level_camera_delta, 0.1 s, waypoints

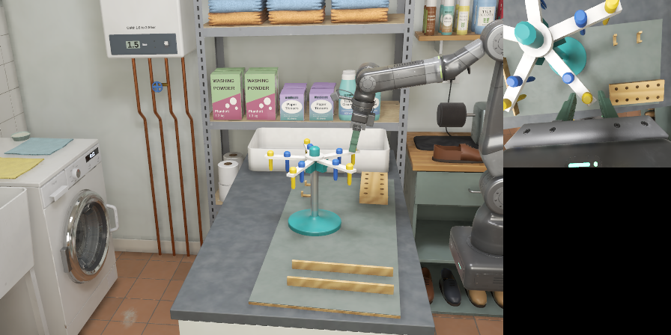R 296 567 1647, -17 98 5, 23 -1 97, 41. Base. Camera 819, -1 36 93, 100 4 0

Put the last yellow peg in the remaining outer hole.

R510430500500500500500 B500500500
